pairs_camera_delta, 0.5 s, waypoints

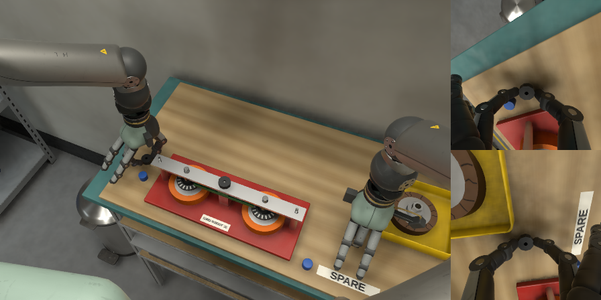R 294 180 844, 1 63 78, -42 71 -57, 23, tips 0 -22 145, 23 101 130, 0 19 146, -23 101 131. L -203 20 979, -3 62 78, 82 -44 38, 23, tips 0 23 145, 23 -101 131, 0 -18 146, -23 -99 132. Base. Camera 838, -4 -58 -82

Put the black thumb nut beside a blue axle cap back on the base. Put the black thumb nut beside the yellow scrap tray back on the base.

R: position x=-33 y=-39 z=-48 rotation rx=+0.8 ry=-17.9 rz=-24.4 grip=-16 thumb thumb_x=+0 thumb_y=+8 thumb_z=-2 index index_x=+0 index_y=-13 index_z=+9 middle middle_x=+0 middle_y=-12 middle_z=-4 ring ring_x=+0 ring_y=-12 ring_z=+9 | L: position x=+4 y=-37 z=-63 rotation rx=+1.4 ry=-15.1 rz=-20.5 grip=-16 thumb thumb_x=+0 thumb_y=-9 thumb_z=-3 index index_x=+0 index_y=+12 index_z=+9 middle middle_x=+0 middle_y=+13 middle_z=-4 ring ring_x=+0 ring_y=+9 ring_z=+7 | base forward=+0 left=+0 turn_left=+0.0
